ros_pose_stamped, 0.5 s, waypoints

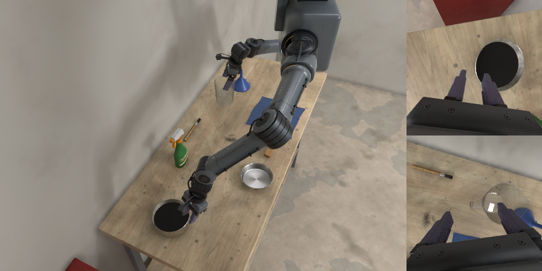R 331 -166 210, 35 -4 -94, 9 -99 7, 94. L 435 609 134, 29 12 -95, 70 -70 12, 35. Base. Camera 249 1311 1361, 10 -68 -73, -99 -10 -5
right_pose: {position: {x: 0.3309, y: -0.1662, z: 0.2102}, orientation: {x: 0.983, y: 0.049, z: 0.175, w: 0.029}}
right_gripper: {position: 0.0940}
left_pose: {position: {x: 0.4350, y: 0.6087, z: 0.1343}, orientation: {x: -0.909, y: -0.386, z: -0.159, w: 0.001}}
left_gripper: {position: 0.0348}
base: {forward: 0.0000, left: 0.0000, turn_left: 0.000}

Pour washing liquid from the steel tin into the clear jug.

right_pose: {position: {x: 0.3306, y: -0.1660, z: 0.2100}, orientation: {x: 0.983, y: 0.049, z: 0.175, w: 0.029}}
left_pose: {position: {x: 0.4551, y: 0.6168, z: 0.0997}, orientation: {x: -0.908, y: -0.386, z: -0.163, w: 0.000}}
